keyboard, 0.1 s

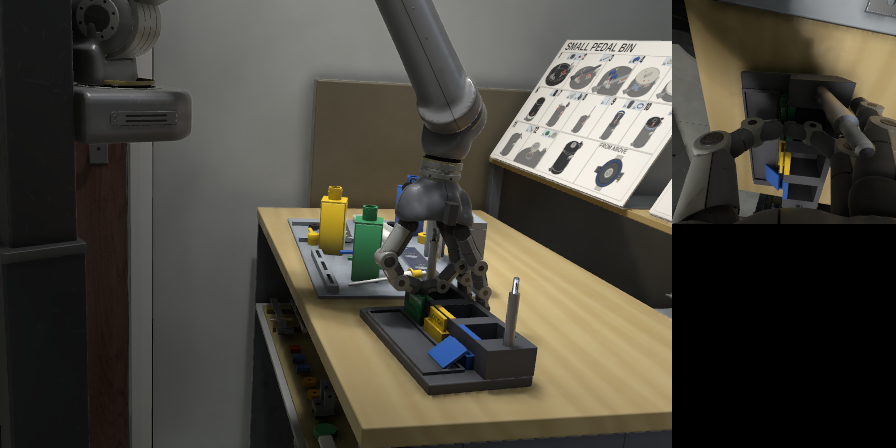R 148 353 1034, -8 100 -2, 96 9 28, 0, tips 0 -13 158, 30 95 176, 0 8 160, -30 95 176. Base. Camera 1234, 2 24 97, 100 -6 0

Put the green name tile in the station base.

> thumb 0 -2 0 middle 0 2 1
